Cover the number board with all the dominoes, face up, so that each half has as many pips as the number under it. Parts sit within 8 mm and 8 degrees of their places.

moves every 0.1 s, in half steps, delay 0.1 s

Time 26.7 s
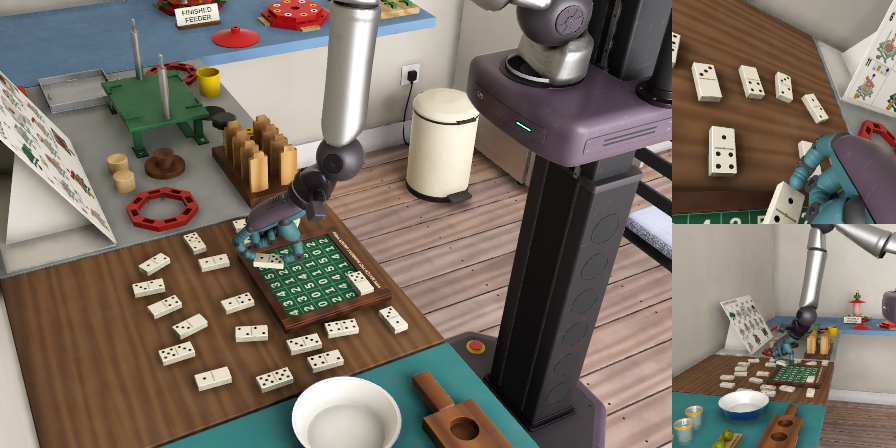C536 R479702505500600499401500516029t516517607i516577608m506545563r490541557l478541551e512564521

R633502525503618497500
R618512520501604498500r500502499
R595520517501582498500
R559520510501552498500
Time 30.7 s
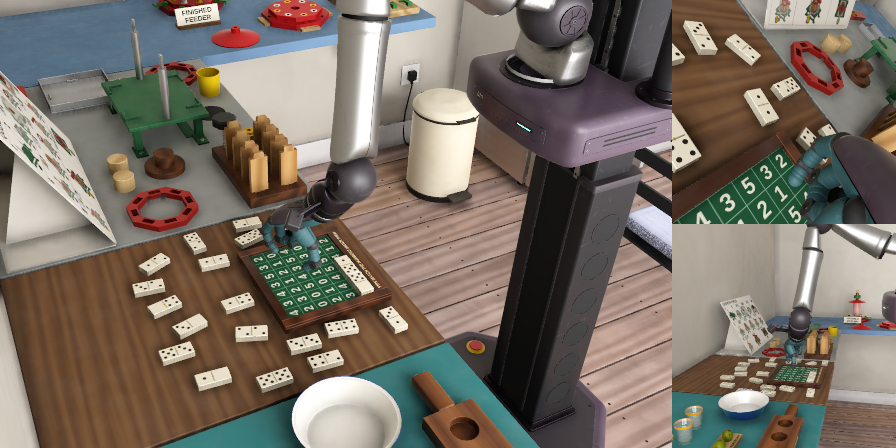C536 R485702506501600500422501562039t515510614i515584615m506544574r490540565l479539557e513566515

R363498480499432502500
R362500479499432502500l500501501
R362498479499432502500
R362498479499430502500
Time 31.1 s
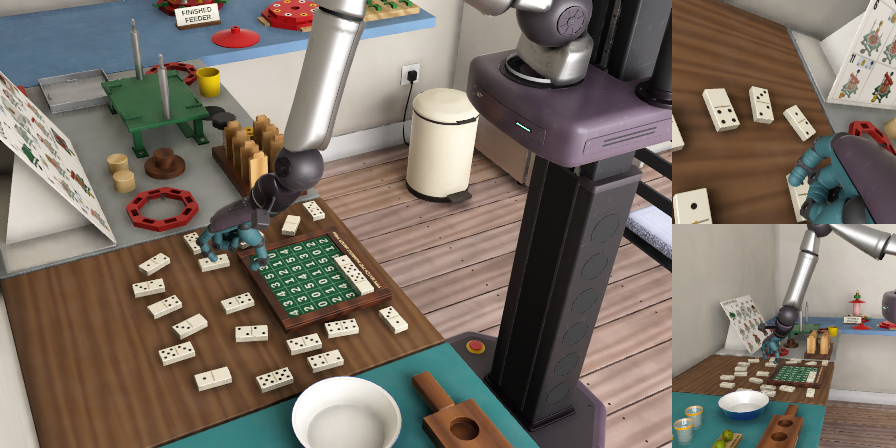C536 R458702502501600500402501521039t515510614i515584615m506544574r490541566l478539559e511568520

R363498480499430502500
R366500480499432502500
R385512482499442502500
R408522486499454502500
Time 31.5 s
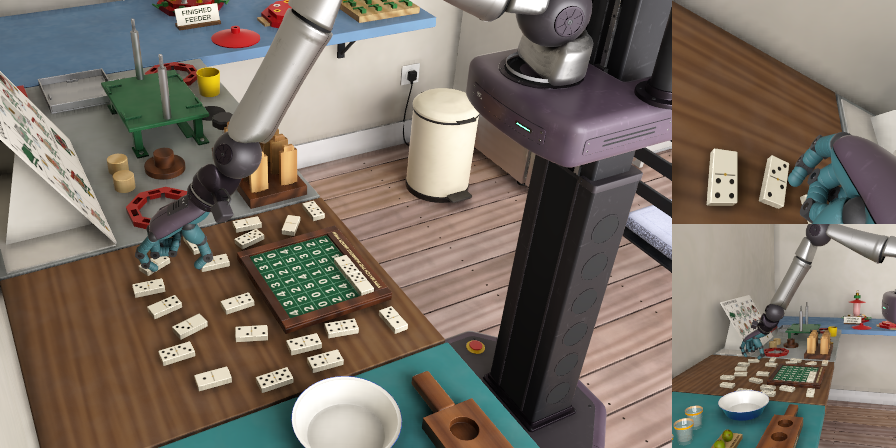C536 R435702498501600500402501481039t515510614i515584615m506544574r490541566l478539560e507575524

R444522492499472502500
hold
hold
hold
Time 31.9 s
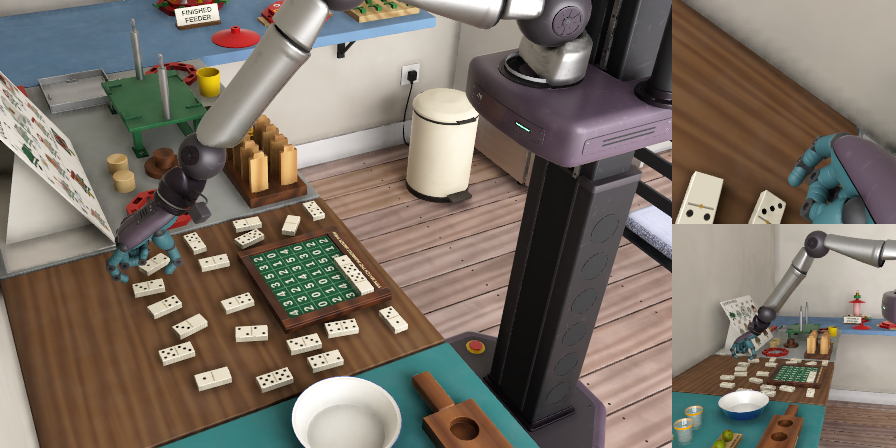C536 R425705497500600500406500465039t515510614i515584615m506544574r490541566l478539560e504586526

R503500500
hold
hold
hold
R501498498
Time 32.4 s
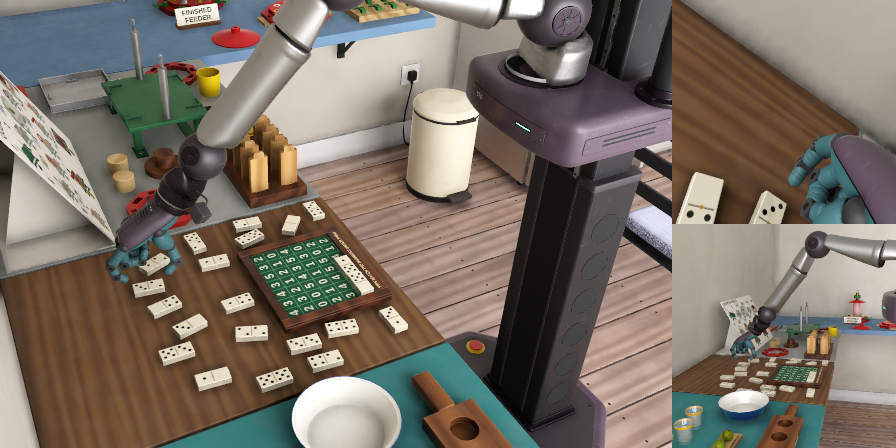C536 R425706497500600500406500465039t515510614i515584615m506544574r490541566l478539560e503586527

hold
hold
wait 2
R504512501
R504526501
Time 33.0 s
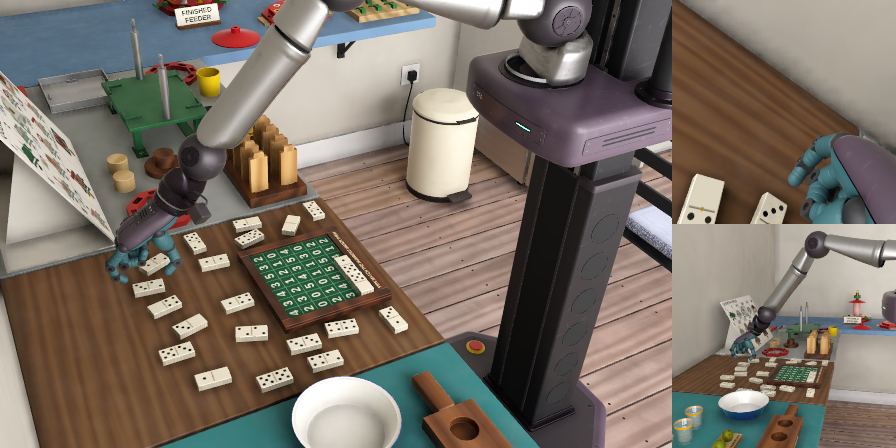C536 R425706496500600499406500465039t515510614i515584615m506544574r490541566l478539560e503586526

R504536501
R502534501
R502522501502500501500
R502512501t500504496i501495493
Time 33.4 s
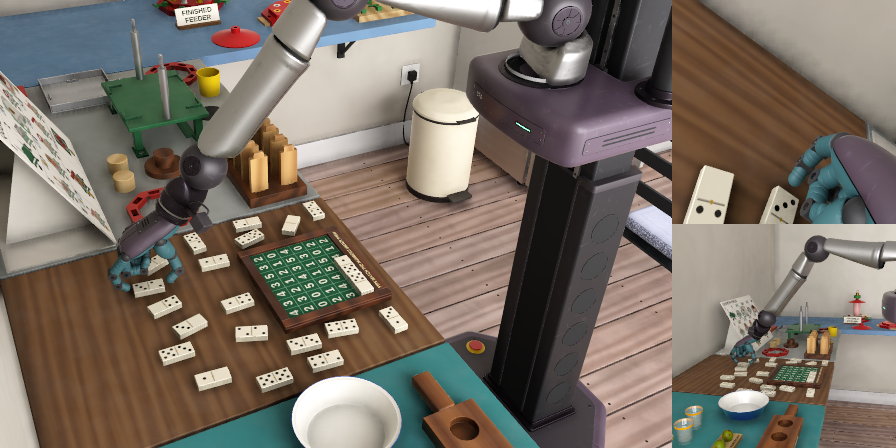C536 R425711496500600499406500465039t515510614i515584615m506544574r490541566l478539560e503590527

Rt500506493
R502502501t501505494i501495495
Rt501504496i501495498
Rt501505498
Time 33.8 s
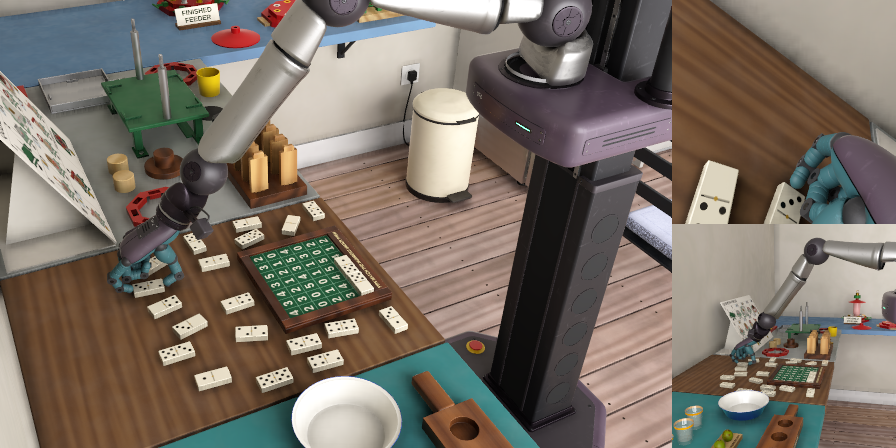C536 R425712496500600500406500465031t515515608i516578608m506544574r490541566l478539560e503592527

Rt500501500i500501500
Rt500502500i500499500r500500499l501500499
Rt499503500i500497499m500500497r500500497l501500497
hold
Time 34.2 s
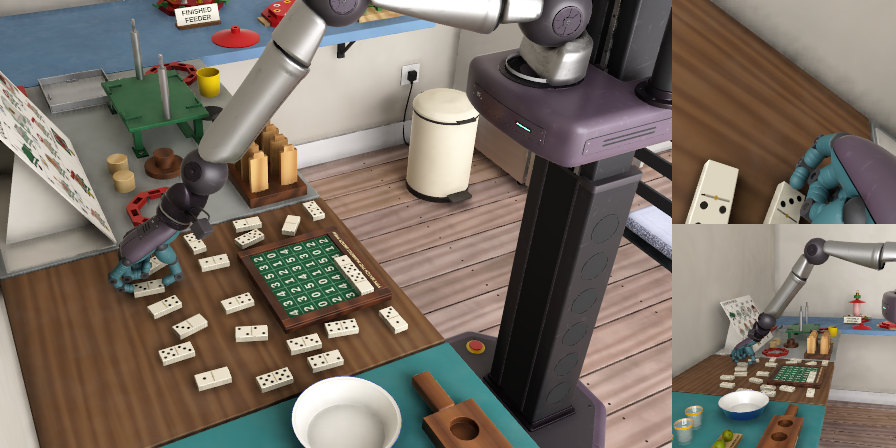C536 R425712496500600500406500465029t516517607i516577608m506544574r490541566l479539559e502592527

Rt500505499i501495499m500500497r500500497
R502496501i501494499m500500497r500500497l500500498
R502478501t501506499m500500497l500500498
R504458501498496499500i501493498m500500497r500500497l500500498
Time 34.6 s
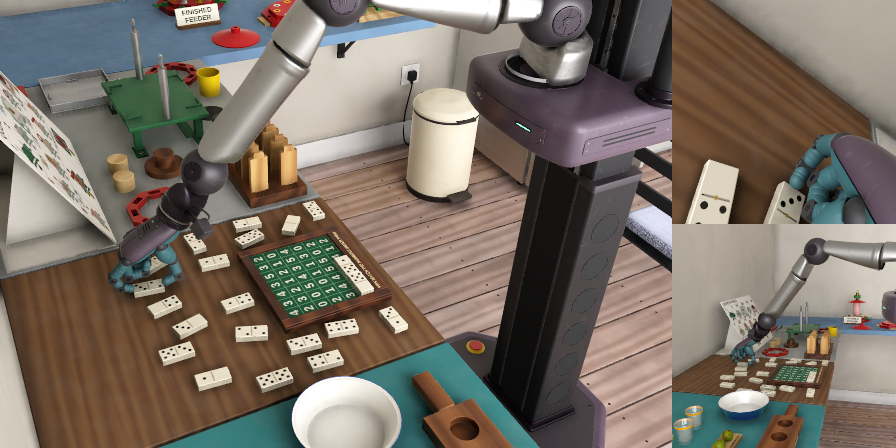C536 R425712496500600500406500465029t516517607i516577608m506544569r490540562l479539556e503592527

R520444501498478499500t500507498i501492498m500500497r500500497l500501498
R541446500498454499500
R569462498500422500500m500500497r500501498l501501498
R588478497500398500500e499498636
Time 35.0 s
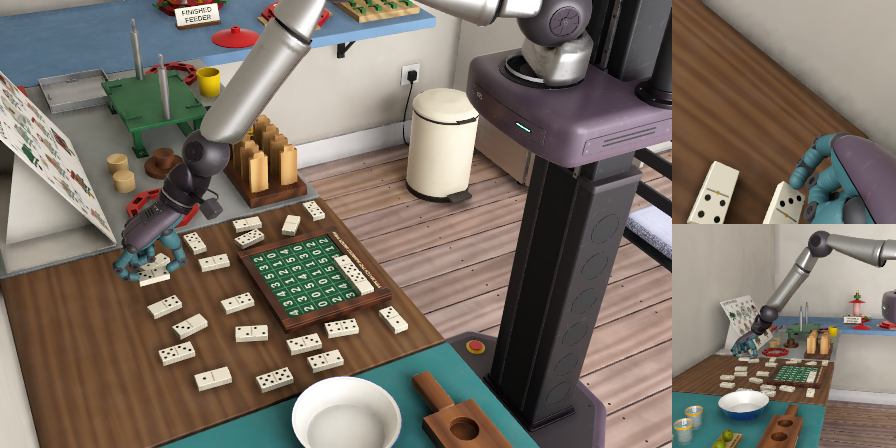C536 R429704496501600500413501451028t517517607i516577608m506544566r490540559l479540553e503585533

R600490495499384502500m500501498r500501498l500501498e501516615
R603494495497378500500
R607498493497378500500
R608498496498378499500m500500499r499501499
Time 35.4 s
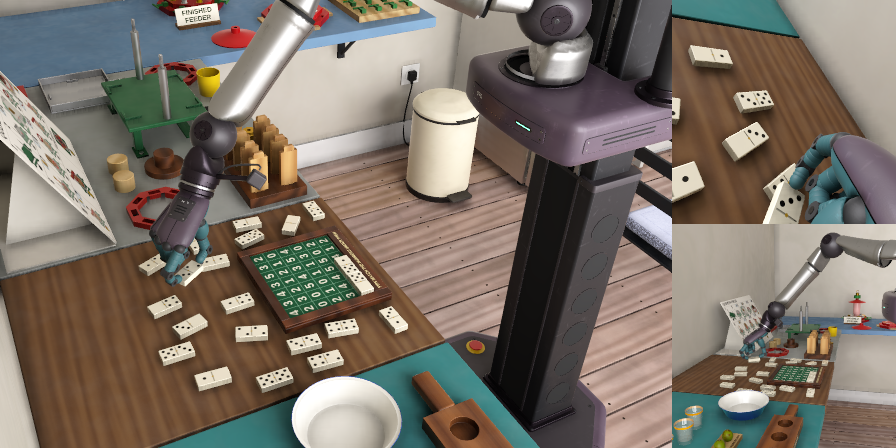C536 R445702495500600500462500407029t517517607i516577608m506545564r491541557l479541551e503585554

R608500496498378499500
R608500496500378497500
R608500496500376497500
R609500494501376498500
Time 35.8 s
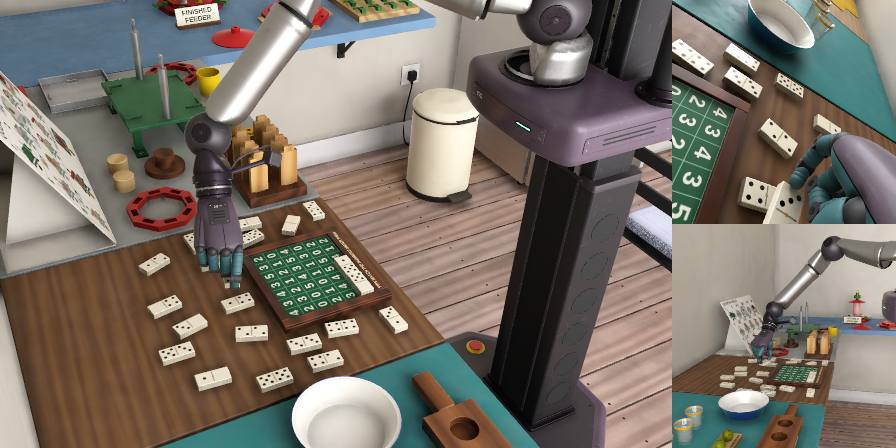C536 R463702494499600500532500405029t517517607i516577608m506545563r490542556l478541551e502588556

R608500496501378498500
R610500495501378498500
R609498497501378498500e500488422
R608498496501378498500e505480413
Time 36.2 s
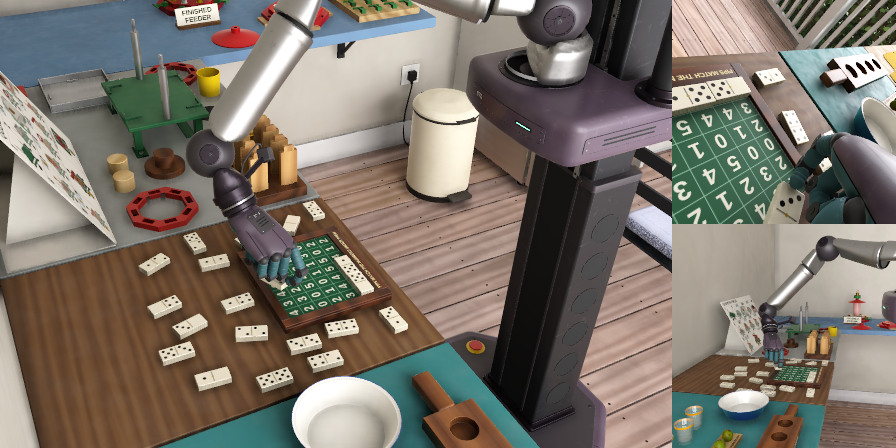C536 R481702493499600500587500450029t517517607i516577608m506545563r490542556l478541551e501588547

R608498496501378498500
R605502496501380498500
R593510497501394498500
R574518499500416500500
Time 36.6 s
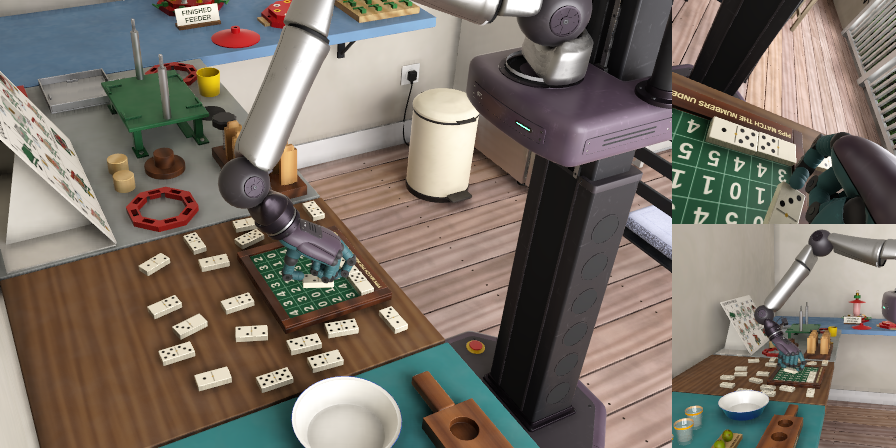C536 R499702493500600499598500519029t517517607i516577608m506545563r490542556l478541551e503584533

R544516500500450500500
R520508501500476500500
hold
hold
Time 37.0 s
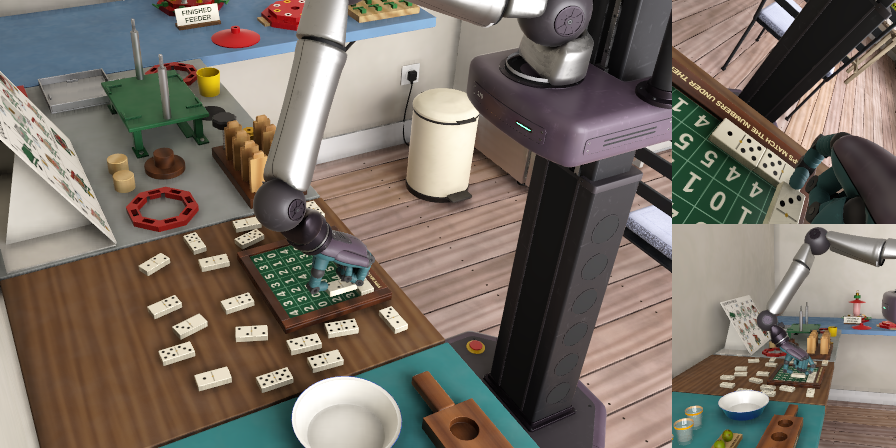C536 R506705492500600499588500547029t517517607i516577608m506545563r490542556l478541551e504583525

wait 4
R502498504
hold
hold
hold
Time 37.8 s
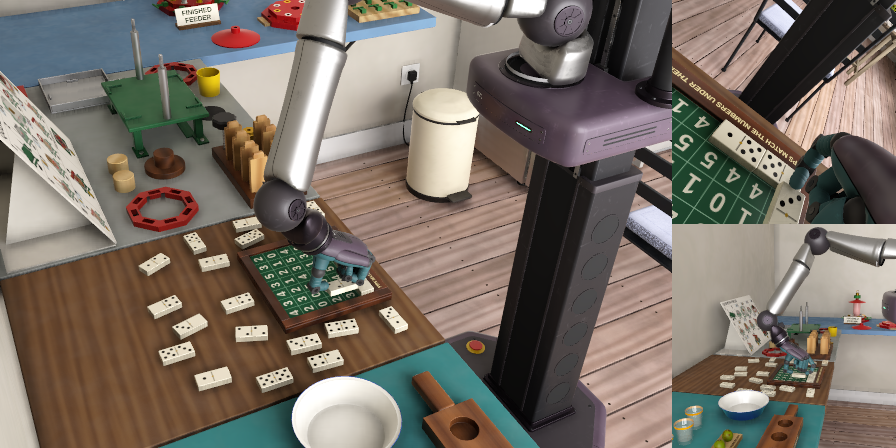C536 R507705493500600500588500547029t517517607i516577608m506545563r490542556l478541551e504583525

hold
R503508500
R506518499
R510522500
R512518502
R509510502
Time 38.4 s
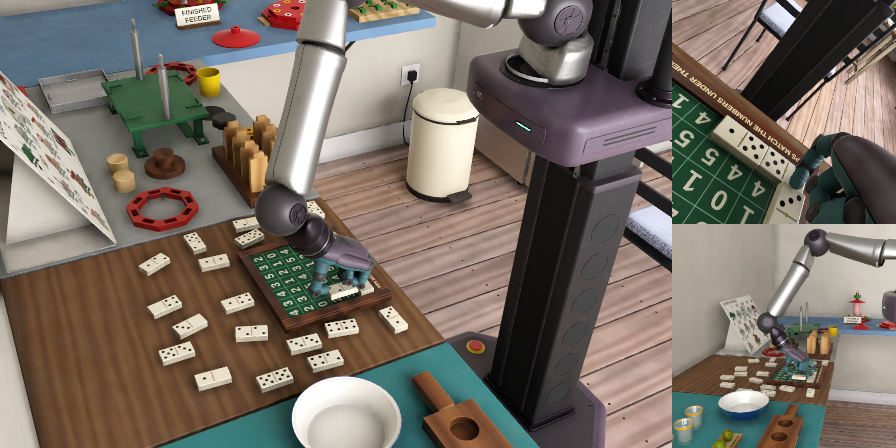C536 R507707492500600500588500547029t517517607i516577608m506545563r490542556l478541551e504585524

R507504501t499505498i501494498r500501500
R503498500t500502500i500498500
Rt500499500i500501500r500499500
Rt500497502i499503503r500499500
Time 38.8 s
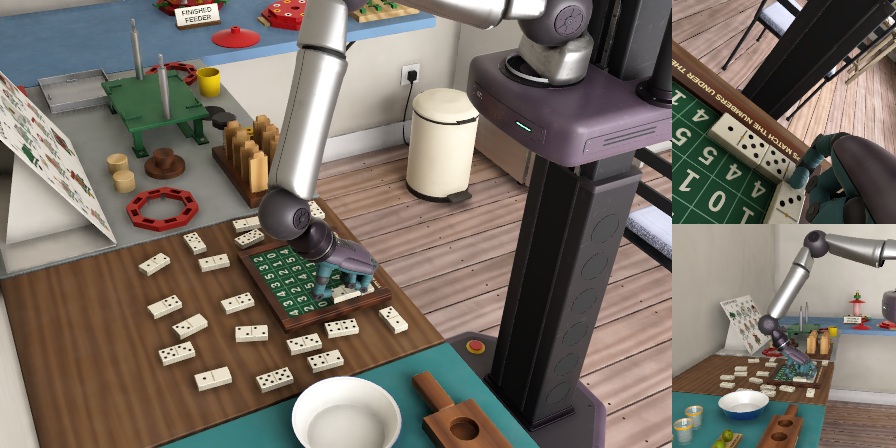C536 R508708492500600500588500547029t516517607i516577608m506545563r490543556l478541551e504586524

R502498501
hold
Ri499503502
Ri499504502
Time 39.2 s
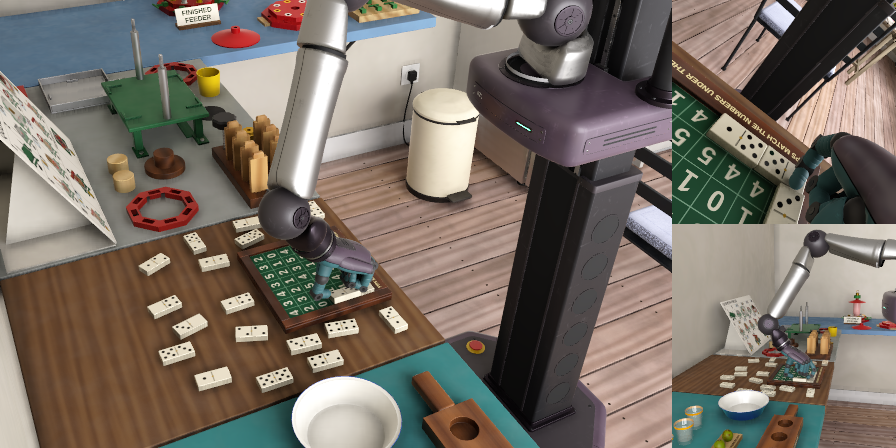C536 R508708492500600500588500547032t516515609i516578609m506545563r490542556l478541551e504585524

R502498501i499505502
R502486501
R502474501500504500500i499506502
R500470500501520498500t500499500i500502500m500500501
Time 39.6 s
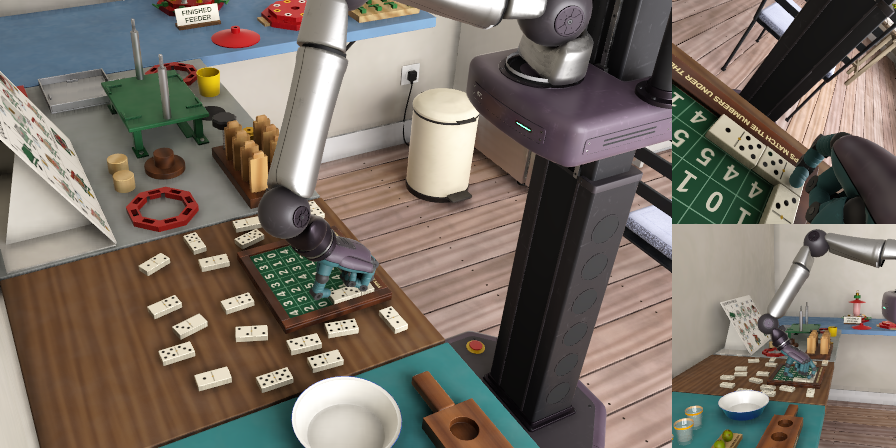C536 R508707492500600500588500547034t516514609i515582611m506545563r490542556l478541551e504585524

R499474502504540495500t500504497i501493496m500499512r500499510l501498508
R499486502502566491500t501511497i502486496
R497494503502586488500t499502500i500497500m500500508r500499507
R497498503500600487500t500504498i501496498m500500499r500501500l500500501
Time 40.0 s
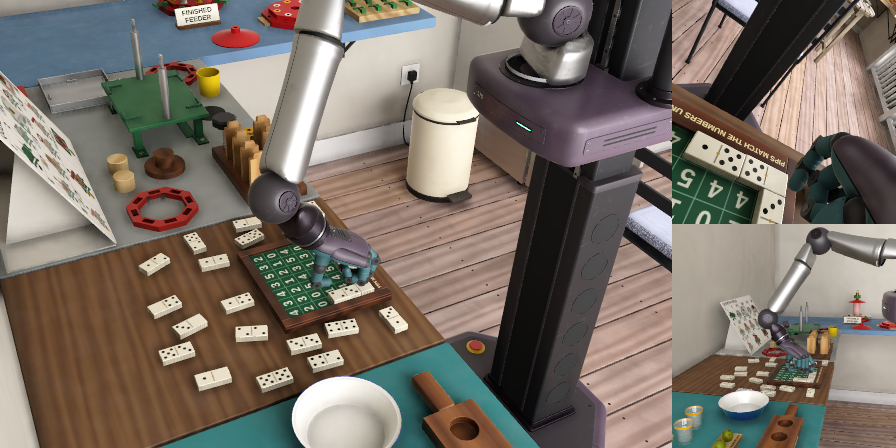C536 R508703492503600501597497523023t517521607i516573608m506543573r490540565l479539558e504583528

R499498504499604486500t500502499i501496499m500500501r500500501l500500501
R501498506496604483500m500500501r500500501
R501500506493604486500
R501500506490604487500
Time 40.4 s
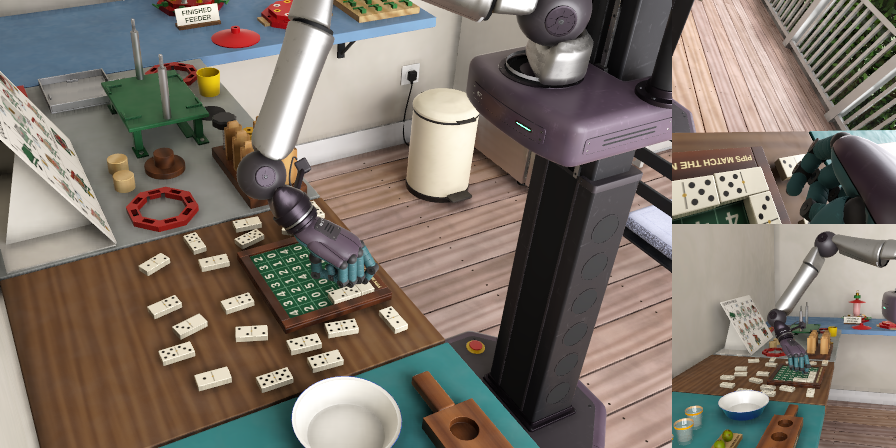C536 R508703492511599496592488463019t517523606i517570607m506544574r490540566l479539560e502585544

R501500506491602490500t500502499i500498499m500500499r500500499l500500499
R502500504489590491500t500499500i500499500m499500500r500499500l500499500
R502504504492572494500t500501500i500497500m500500499r500500499l500500499
R503502503494544498500t500500501i500500501m500500501r500500501l500500501
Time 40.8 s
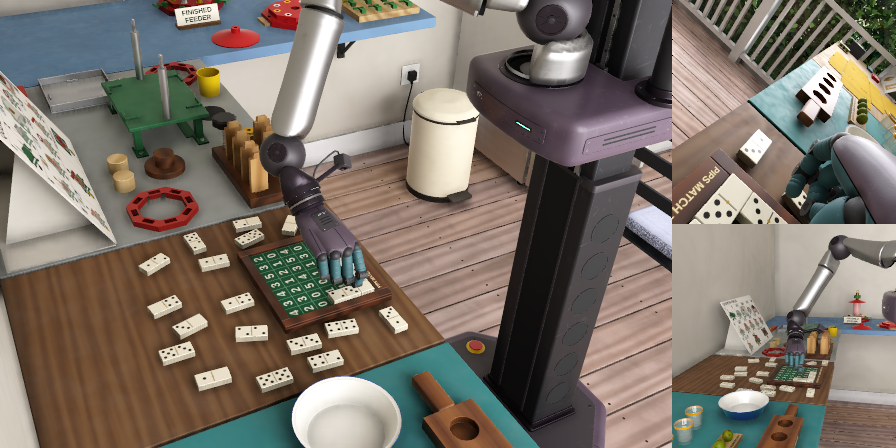C536 R508703493512598484556480420018t517523606i517568607m506544574r490540566l479539559e505587566

R502502501t500501500i499501500
Rt500501500
Ri500501500
hold
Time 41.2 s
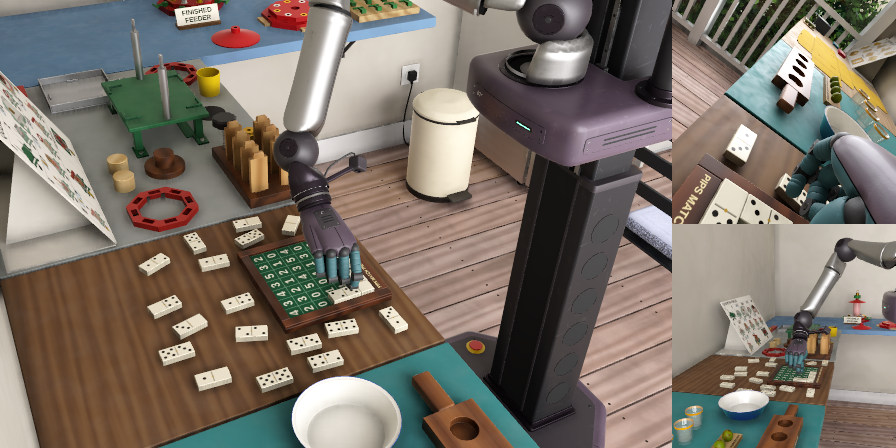C536 R508704493510598481545478413016t517525606i517569608m506544575r490540567l478539560e507589574

R503498500500496500500t499494500i499506500
R502492491502480501500t498486507i498514507
R501488480505458504500e480476421
R498488465508428509500
R499494455511406512500t499496503
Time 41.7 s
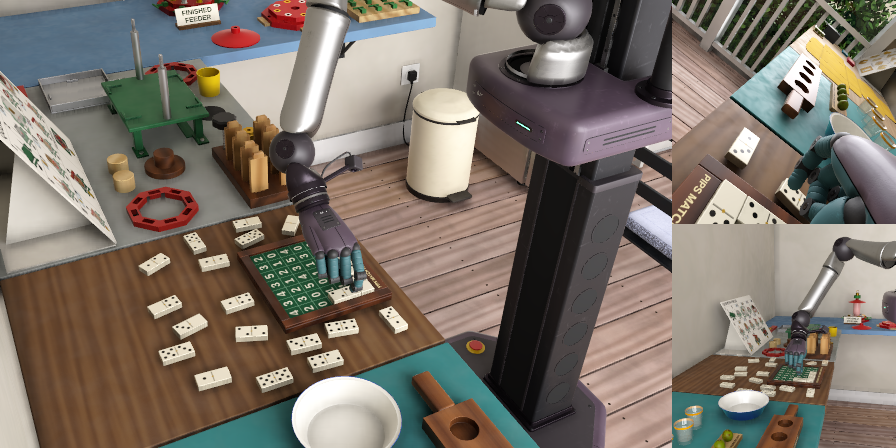C536 R508703491511598482553479418033t515514612i515581614m506544575r490540567l478539560e506588569

R500496450511392515500i500501501
R500498450510388516500t500499501
R500498450509388518500
R500500453506392518500
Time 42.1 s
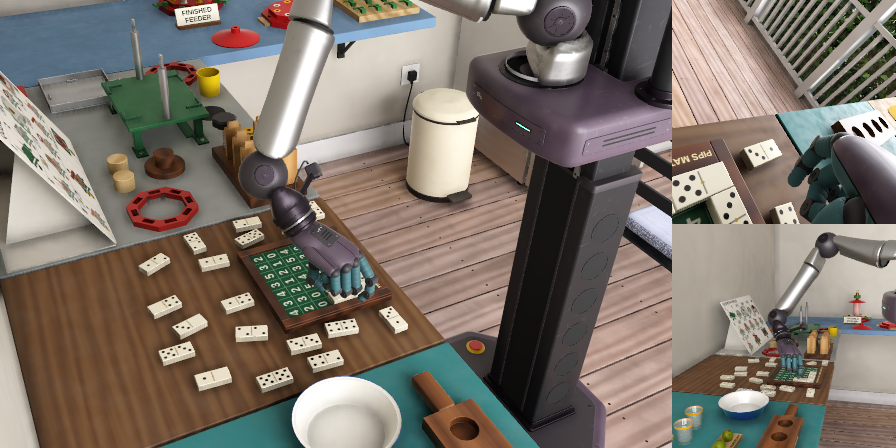C536 R507702484510599494591489461039t514510615i515583615m506544575r490540567l478539560e502585543

R500512459502406517500
R501522470500424513500
R501522483499454507500
R501512493
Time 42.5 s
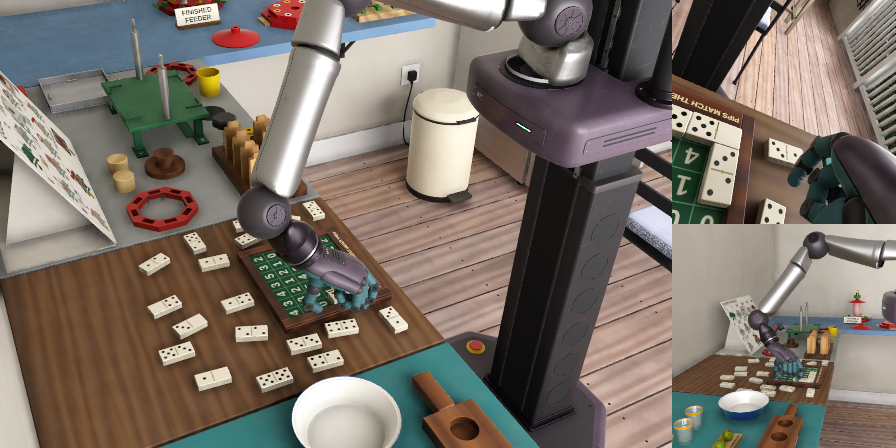C536 R507704477502600500598498518039t515510614i515583615m506544575r490540567l478539560e504587521

R500502500500494503500
hold
hold
R501512498
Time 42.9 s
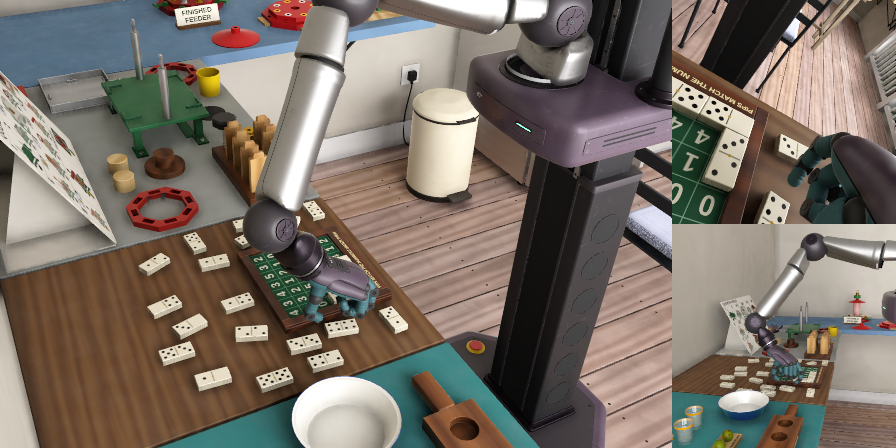C536 R507705475500600500596500527039t515510614i515583615m506544575r490540567l478539560e505588518

R503526497
R503536497
R503534500
R500522500
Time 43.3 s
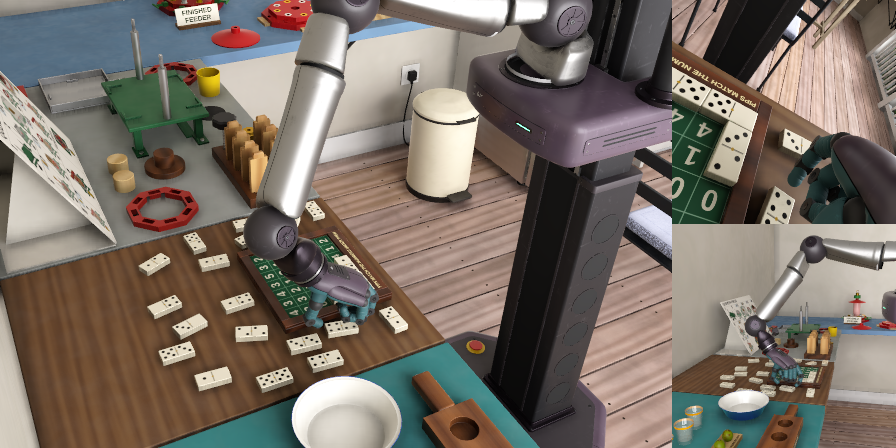C536 R507709475500600500596500527039t515510614i515583615m506544575r490540567l478539560e505591517

R502512501t501504495i501495492
R500504503t501505493
R500502503t501505493i501496494
Rt500504496i500496498
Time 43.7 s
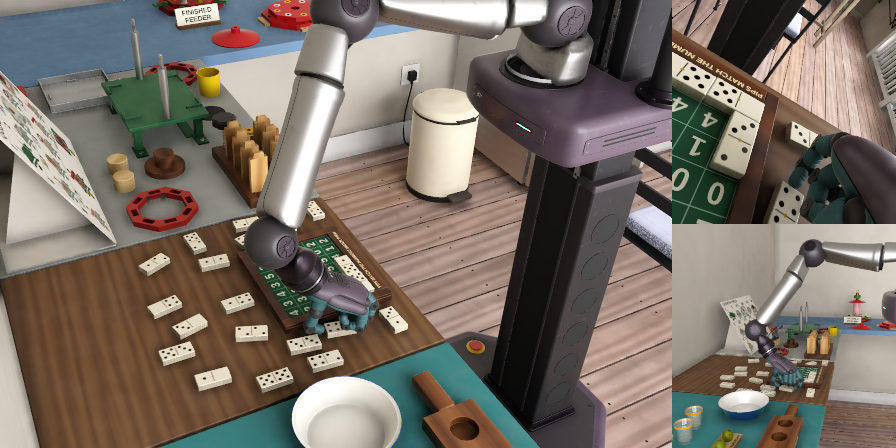C536 R507712475500600500596500527033t515513610i516579609m506544575r490540567l478539560e505594516

Rt500505498i500495500
Rt501503500i500499500
Rt500502500i500498500m500500499r500500499l500500499
Rt500504499i500495498m500500497r500500497l501500497
Ri501496499
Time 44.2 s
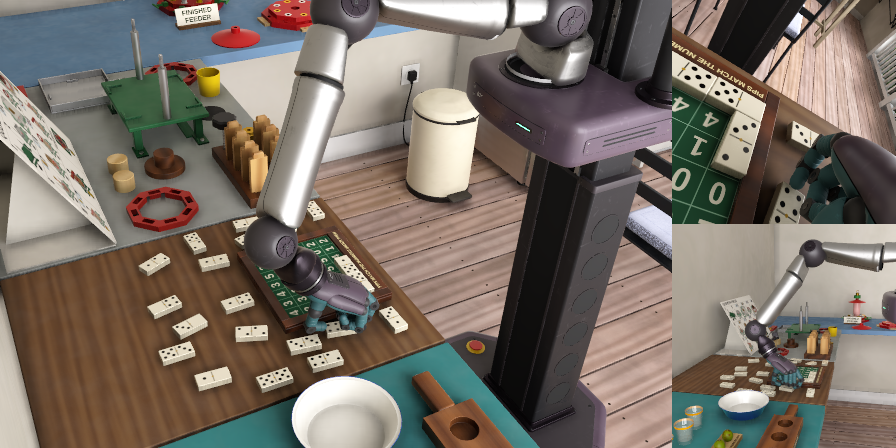C536 R507712475500600500596500527029t516517607i516577608m506544574r490540566l478539560e505594516

Rt500505499i501494499m500500497r500500497l501500497
R502496501m500500497r500500497l500500497
R502480501t500506498i501493498m500500497r500500497
R502458504498504499500
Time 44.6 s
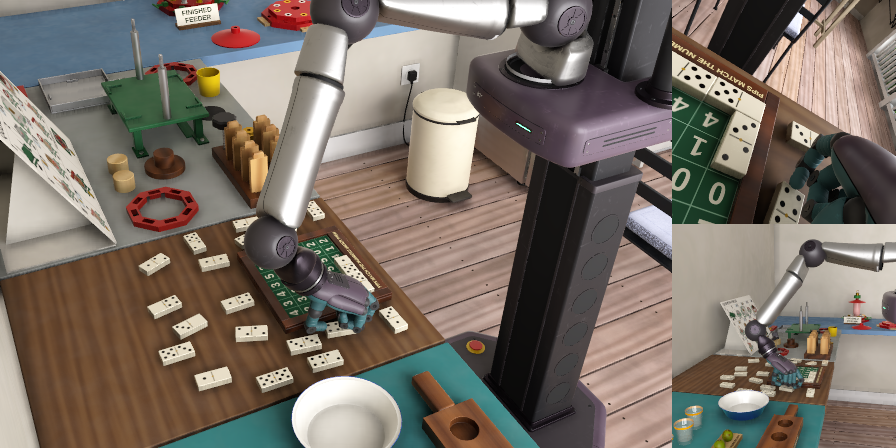C536 R507712475500600500596500527028t516517607i516577608m506544570r490540562l479539556e505594516

R500444516498520499500t500507498i501492497m500500497r500500497l501501498
R500444531500542497500
R498462553501572498500i501492498m500500497r500501497l500501498
R498480568500594500500
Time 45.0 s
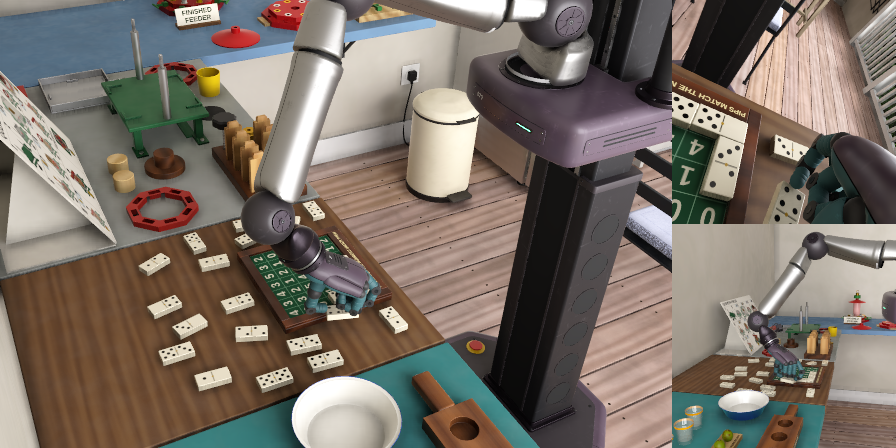C536 R507704478500600500599500513028t516518607i516578608m506544567r490540559l479540553e504587521

R499494577500608500500m500500497l500501498
R499498580500612500500r500501498
R499498580498612499500
R500500578500610500500m500501499r499501499l500501499e520474636
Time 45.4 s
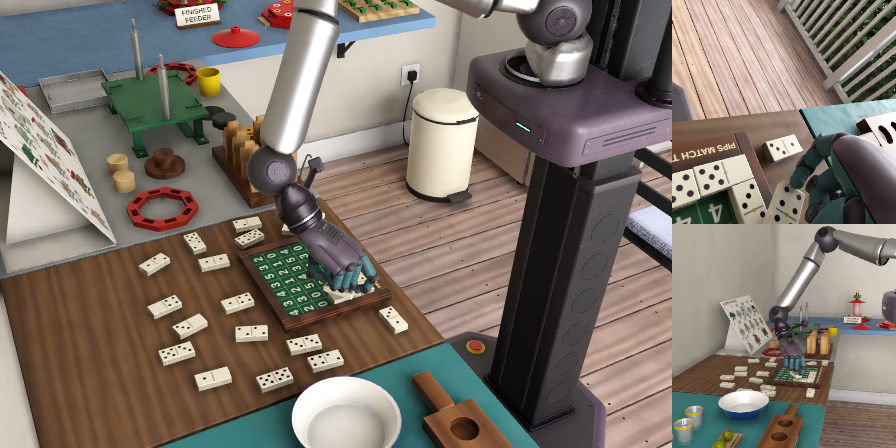C536 R506702488500600500592500460028t516518607i516578608m506544564r490541557l479541551e503580543

R501508568500596500500e521490616
R501518552500576500500e518502591
R500516531500546500500
hold
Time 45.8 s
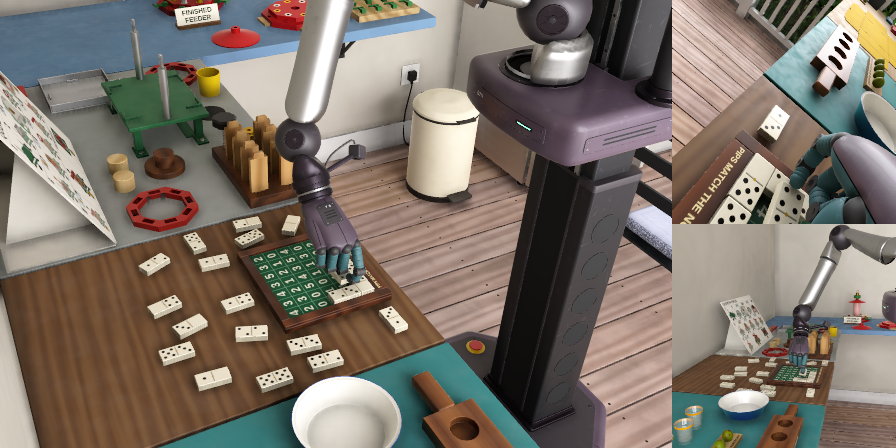C536 R506704501500600500550500413029t516518607i516578608m506545563r490542556l478542551e506577564

hold
hold
hold
R502500501
R502502501
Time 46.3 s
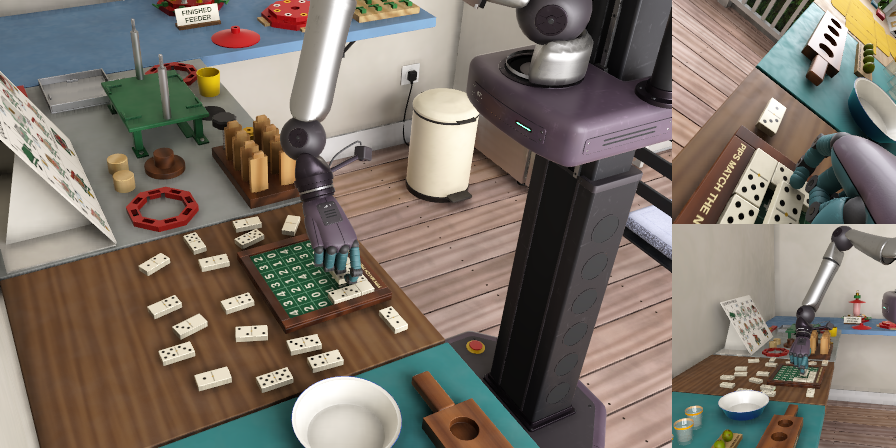C536 R506705502500600500546500411029t516518607i516578608m506545563r490542556l478542551e507578567

R500506503499498502500
R500510503
R500512503
R504514501
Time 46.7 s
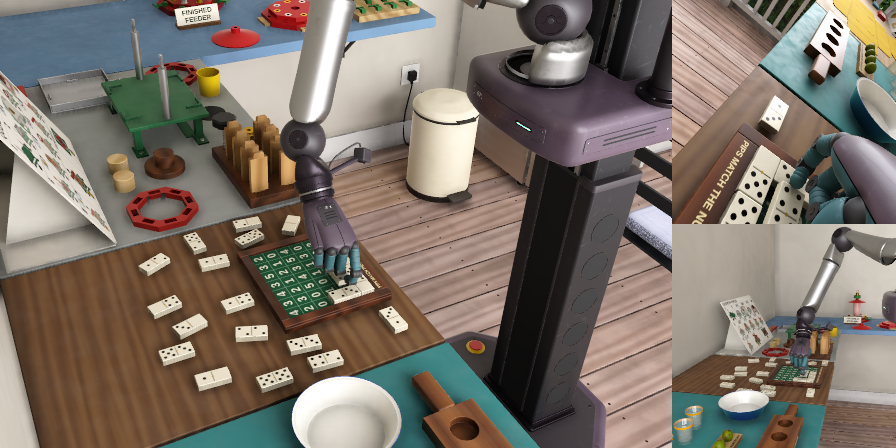C536 R506706502500600500546500411029t516518607i516578608m506545563r490542556l478542551e507579567

R508514499
R513510497
hold
Rt500503499i501496499
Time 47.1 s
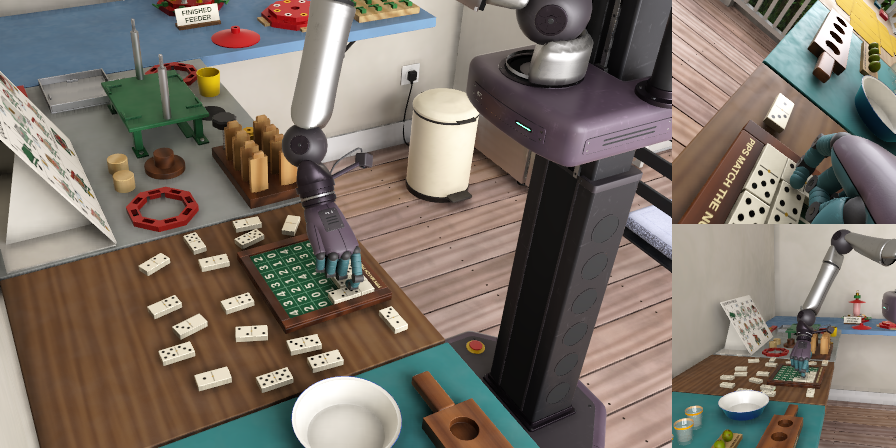C536 R507708502500600500546500411029t516518607i516578608m506545563r490542556l478542551e506581567

R503498500t500501500i500500501
Rt500498500i500502502
Rt500497501i499503503
hold
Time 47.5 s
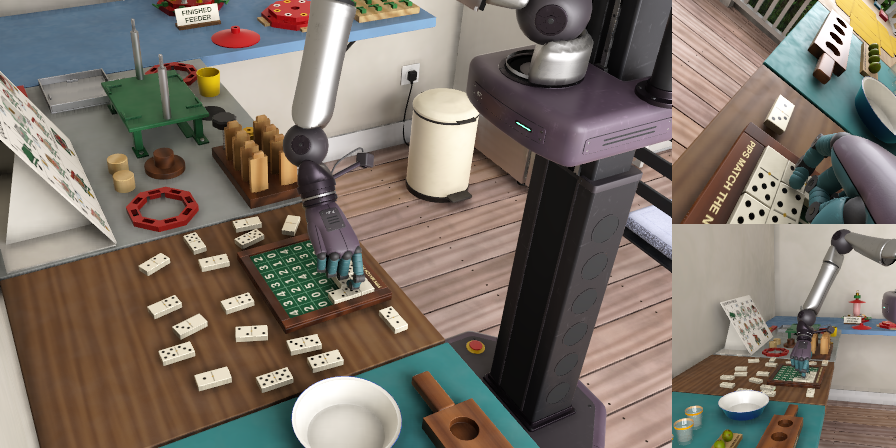C536 R507708502500600499546500411029t516517607i516578608m506545563r490542556l478542551e506581568

hold
Ri499504502
Ri499505502
R503494500i499505503
R503480500502498501500i499506503
R493472489502508501500t499496506i499510508m500499504r500499504l500498503
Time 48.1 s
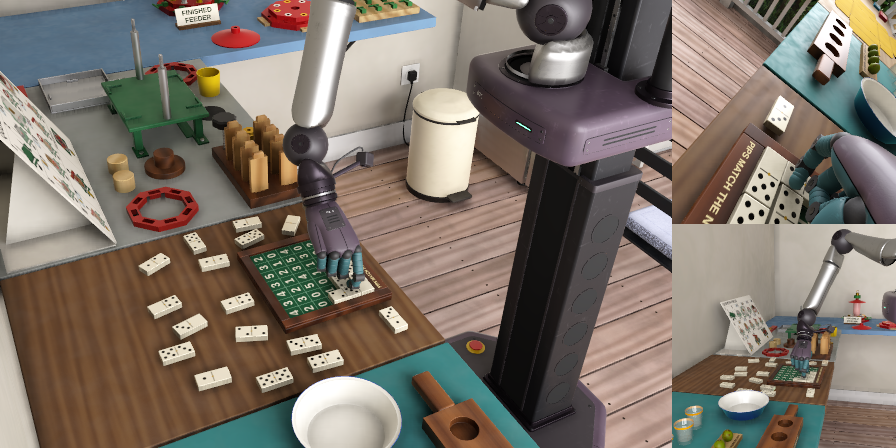C536 R507708502500600499546499411032t516515608i516579610m506545563r490542556l478542551e507581568

R476466470502524501500t499496505i500505505m500498507
R454474443500548500500t499497504i500500502m500498507r500499507l501498506
R433484418500568500500t499499502i500496499m500500506l500500504
R418494401500582500500i500497498m500501504r500500504l500500502
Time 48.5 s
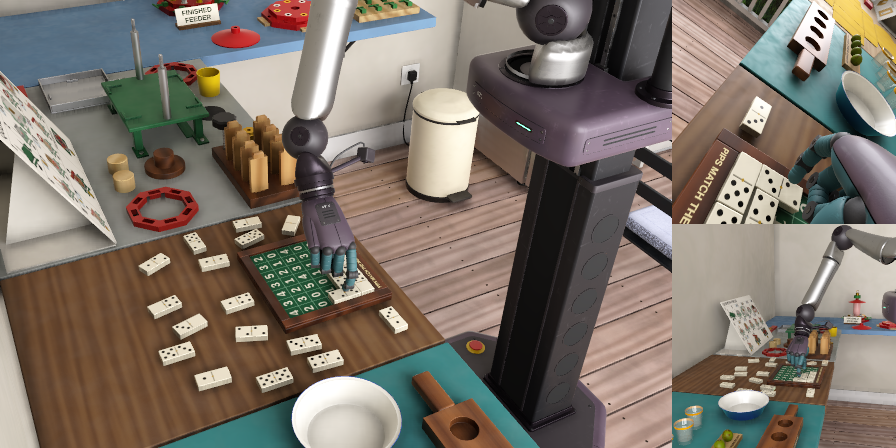C536 R504703498500600500536500407039t515511613i515587617m506543569r490541561l478540554e507577566

R412498393500588500500m500501503l500500502
R410498392502592501500r500500502
R410498392500592503500m500500501
R410498392500592503500l501500501
